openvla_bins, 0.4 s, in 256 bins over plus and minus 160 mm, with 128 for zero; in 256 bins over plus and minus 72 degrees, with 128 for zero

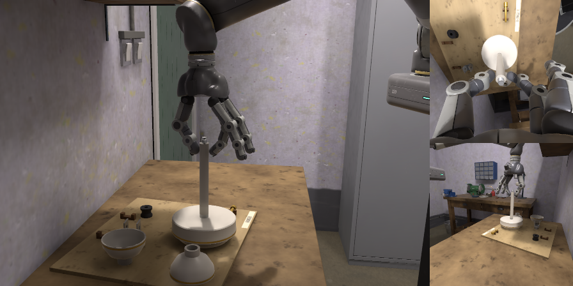R -23 6 988, 3 97 22, 93 5 -35, 24, tips 0 -25 176, 30 96 176, 0 22 178, -30 96 176. Camera 482, 1 -97 -24

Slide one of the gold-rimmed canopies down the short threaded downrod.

128 125 127 128 128 128 70 128 122 128 128 143 118 128 135 128 128 144 117
